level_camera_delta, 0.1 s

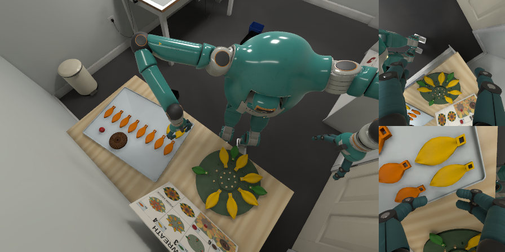R -92 871 369, 0 100 0, 81 0 58, 50, tips 0 -34 131, 12 33 132, -12 33 132. L 476 652 173, 1 100 0, 13 0 -99, 126, tips 0 75 145, 12 -74 147, -12 -74 147. Base. Camera 1711, -4 90 43, 100 5 0

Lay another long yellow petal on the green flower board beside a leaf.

R482505521500555501500t500500501i500500499m500500500 L500500500
